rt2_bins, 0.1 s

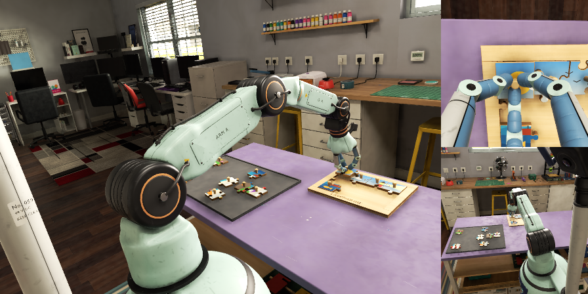R -75 -768 867, -3 -30 -95, -81 57 -16, 8, tips 0 -11 147, 11 6 146, -10 6 146. Base. Camera -530 262 1379, 69 -64 -34, -71 -69 -13

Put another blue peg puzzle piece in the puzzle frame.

0 128 127 127 128 128 128 255 128 128 128 128 128 128 128 128 128 128 128 128
